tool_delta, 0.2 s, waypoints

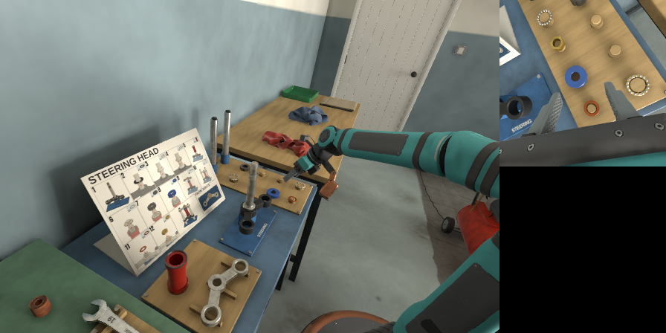R 223 533 826, -44 86 26, 66 11 74, 65. Camera 642, 6 52 85, 99 -11 0

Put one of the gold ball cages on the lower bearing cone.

R489570503492501512500
